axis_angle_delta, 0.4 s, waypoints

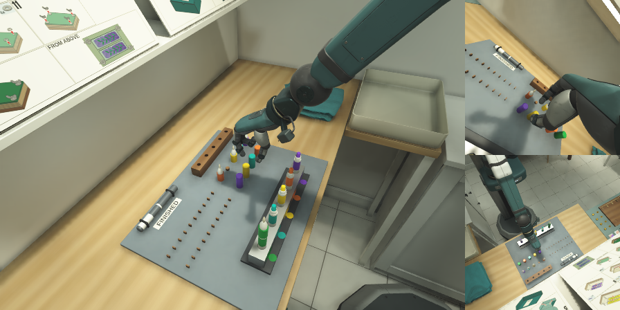R 646 18 931, -1 2 -100, 100 -2 -1, 15, tips 15 25 124, 15 69 125, 7 42 73. Camera 434 451 1383, 38 -62 -68, -87 -49 -4

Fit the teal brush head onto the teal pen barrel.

position: 9.3 -11.4 -3.7; rotation: -0.09 -0.03 -1.00 8.5; gripper: 1.5; thumb: 0.0 -0.1 0.0; index: -0.1 0.0 0.0; middle: 0.0 0.1 0.1
